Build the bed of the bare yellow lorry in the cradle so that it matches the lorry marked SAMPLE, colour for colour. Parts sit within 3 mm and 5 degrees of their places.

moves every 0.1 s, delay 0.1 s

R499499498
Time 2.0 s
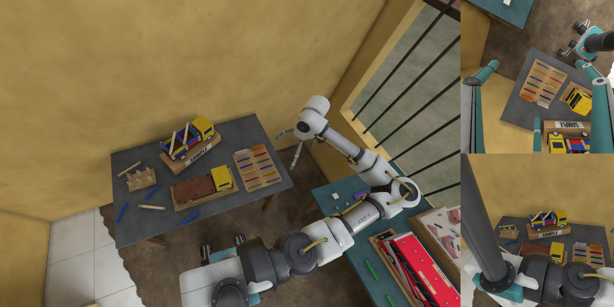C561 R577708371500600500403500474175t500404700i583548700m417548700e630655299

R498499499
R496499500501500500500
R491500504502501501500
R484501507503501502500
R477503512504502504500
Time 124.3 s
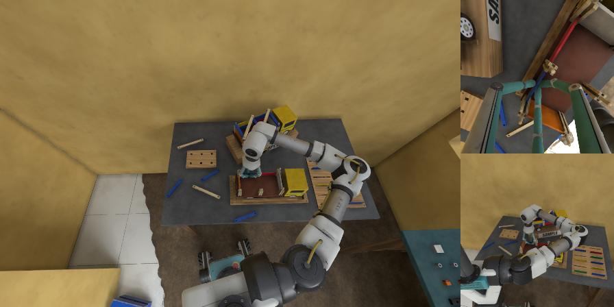C561 R523732350500600502502502400007t500489700i508505699m494505699e607664321

Ri504502501
Rm498500500
hold
R499495499i501500500
R499489499
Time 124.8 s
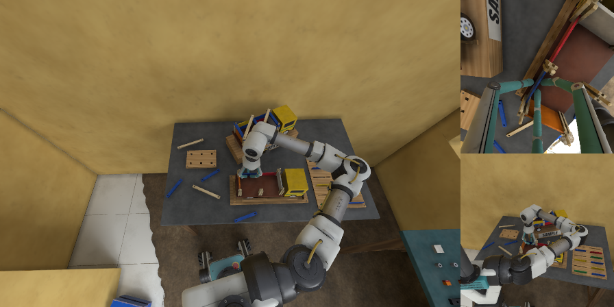C561 R523732350500600502502502400018t500485700i513508700m487508699e607664321

R501477499
R503463499
R513453500t500498500i502501500m497501500
R526450502
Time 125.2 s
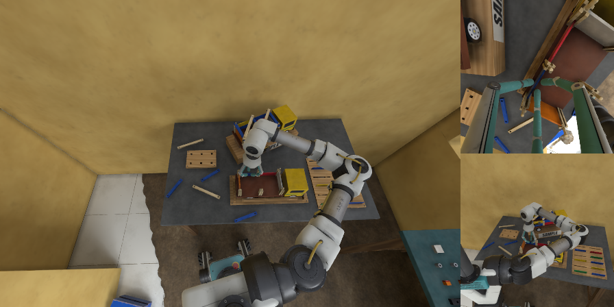C561 R524726350500600503502503400018t500485700i513508700m487507699e608662321

R542456504t500498500m498501500
R554467506
R561480507
R565490508
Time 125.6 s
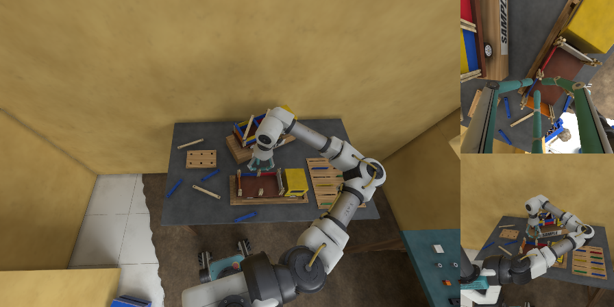C561 R536711351500600503502503400023t500482700i515509700m484509699e615657314

R566498508499500499500
R566504508
R566507508
R566508507
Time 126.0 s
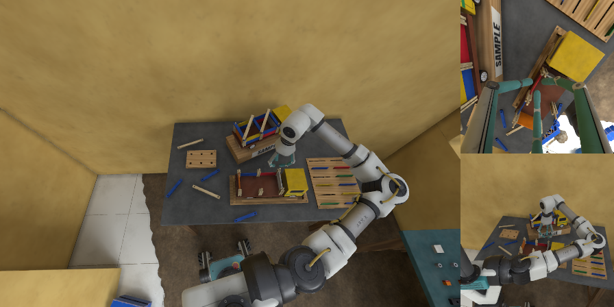C561 R558710355500600502502502400023t500482700i515509700m484509699e626657300

R566508507500500500500
R565509507
R566509508
R566509508
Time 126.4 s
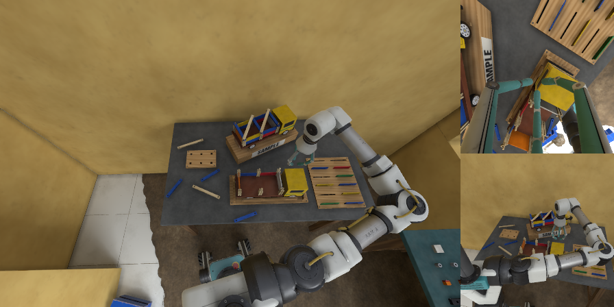C561 R581713358499600501502501400023t500482700i515509700m484509699e634657287

R566509508500500499500
R566509507
R566509507
R565509508
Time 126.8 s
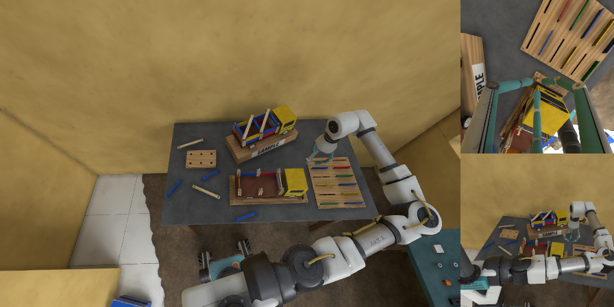C561 R604717361500600501502501400023t500482700i515509700m484509699e637656278

R565510508
R564513508500499499500
R564516507
R563520507
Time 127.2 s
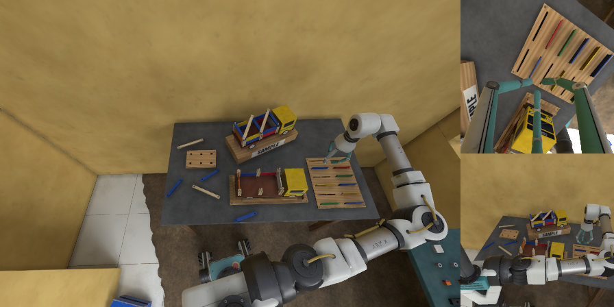C561 R626721364500600500503500400023t500482700i515509700m484509699e638656275

R560525506
R554532506
R543537505
R529537503
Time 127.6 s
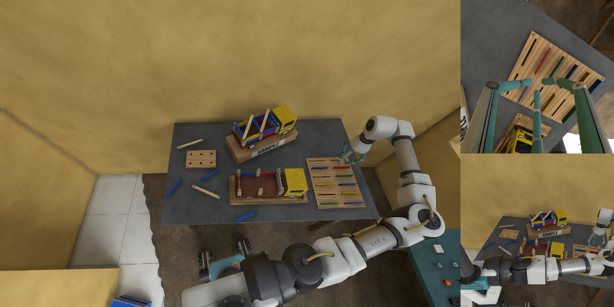C561 R647730367500600500503500400023t500482700i515509700m484509699e637657277

R517532501
R507523499
R502514499
hold
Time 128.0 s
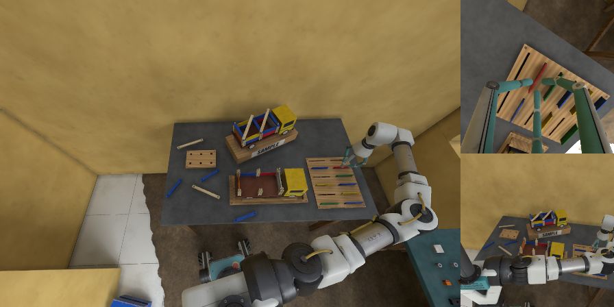C561 R655742368500600500503500400023t500482700i515509700m484509699e636658279

hold
hold
hold
R499502498
R499506498
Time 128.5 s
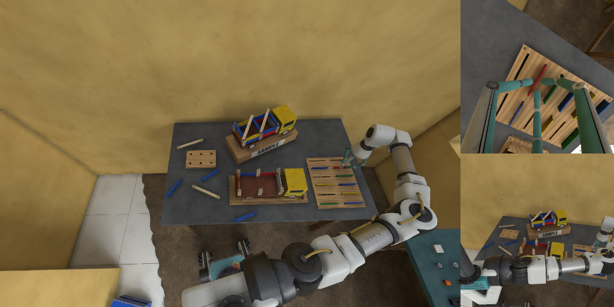C561 R655743368500600500503500400023t500482700i515509700m484509699e636659279

R499512498
R499515499500501500500t500503500i497498500m502499500
R499514499t500506500i496497500m504498500
R499510498i496497500m504498500
